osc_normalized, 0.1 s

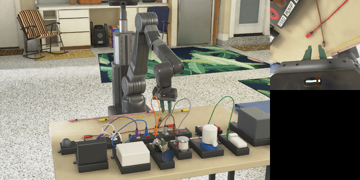R 508 46 82, -25 19 -95, -59 -81 0, 24. Base. Camera 2094 -545 710, -92 25 -30, 27 96 -1

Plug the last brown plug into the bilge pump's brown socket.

[-0.093, -0.012, -0.028, 0.089, 0.135, 0.042, 0.57, 0.000, 0.000, 0.000]
